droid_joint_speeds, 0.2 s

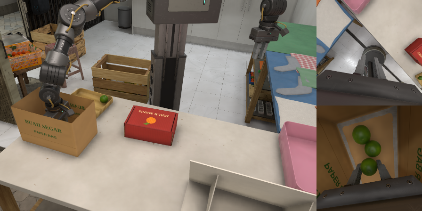R joints 65 54 -113 44 -53 21 -150, 433 -640 814, -9 6 -99, 85 -52 -11, 43. L joints 119 30 -121 121 -64 13 -1, 459 220 1122, 0 0 -100, 2 -100 0, 22. Torso joints 864. Base. Camera 1322 -483 1533, -79 24 -57, 25 97 6

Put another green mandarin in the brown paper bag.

[-0.21, -0.20, -0.05, -0.33, 0.16, 0.16, 0.00, 0.65, 0.00, 0.00, 0.00, -0.01, 0.00, 0.00, -0.01, 0.80, 0.000, 0.000, 0.000, 0.00]
